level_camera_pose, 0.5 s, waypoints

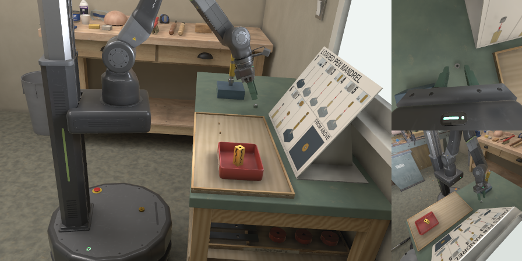R 252 453 1258, 39 92 -6, -17 1 -99, 37. Camera 1346, 3 44 90, 100 -6 0
R563613564539592494483501401037

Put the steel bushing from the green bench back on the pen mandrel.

R566622564539592493483500402037
